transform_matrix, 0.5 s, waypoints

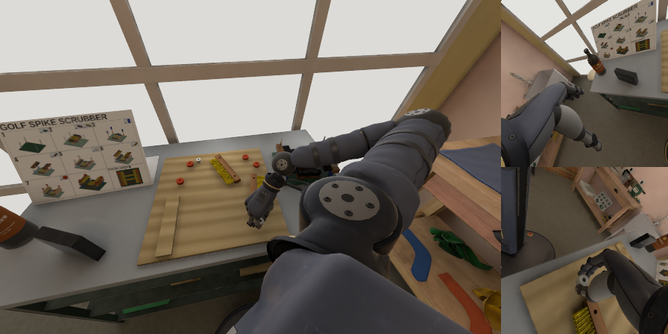R 249 -314 59, 0 0 -100, 15 99 0, 15, tips 15 31 125, 24 61 126, 6 61 126, -10 40 61, -21 40 55. L 401 304 462, 0 0 -100, -100 0 0, 96, tips 15 12 123, 21 -106 124, 4 -106 125, -13 -107 122, -28 -104 102. Base. Head -52 44. Camera 100 -64 603, 44 -57 -70, -79 -61 0
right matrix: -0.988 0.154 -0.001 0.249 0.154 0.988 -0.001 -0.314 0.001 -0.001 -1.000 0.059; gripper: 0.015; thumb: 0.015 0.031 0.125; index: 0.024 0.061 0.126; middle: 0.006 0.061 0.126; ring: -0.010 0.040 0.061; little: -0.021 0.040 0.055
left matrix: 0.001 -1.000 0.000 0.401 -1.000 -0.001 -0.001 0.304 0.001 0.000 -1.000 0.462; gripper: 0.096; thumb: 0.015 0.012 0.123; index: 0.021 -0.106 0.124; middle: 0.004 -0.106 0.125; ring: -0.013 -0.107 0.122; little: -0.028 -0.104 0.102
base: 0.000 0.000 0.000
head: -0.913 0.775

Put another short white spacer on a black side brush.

right matrix: -0.923 0.385 0.001 0.291 0.385 0.923 0.001 -0.422 -0.001 0.001 -1.000 0.106; gripper: 0.000; thumb: 0.016 0.044 0.121; index: 0.023 0.055 0.124; middle: 0.006 0.054 0.123; ring: -0.010 0.041 0.057; little: -0.021 0.041 0.051
left matrix: 0.001 -1.000 0.000 0.401 -1.000 -0.001 -0.001 0.303 0.001 0.000 -1.000 0.462
